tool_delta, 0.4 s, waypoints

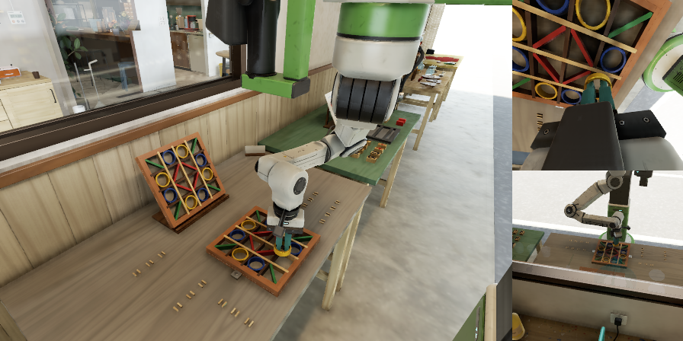R 87 592 579, 0 100 0, 99 0 -10, 11. Base. Camera 650, 1 51 86, 100 -2 0

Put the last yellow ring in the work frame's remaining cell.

R483506515500500500503
